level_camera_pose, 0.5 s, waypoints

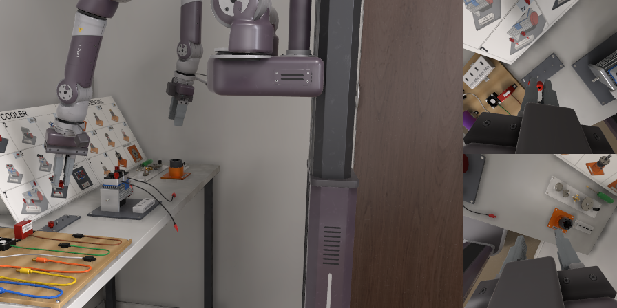R -177 174 1505, -22 96 15, -37 -22 90, 52. L -416 284 1123, -22 97 7, 87 16 46, 12. Base. Camera 1159, 0 19 98, 100 -1 0
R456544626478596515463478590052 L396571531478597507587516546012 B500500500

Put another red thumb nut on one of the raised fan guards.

R456543626 L405562545477597511573510568008
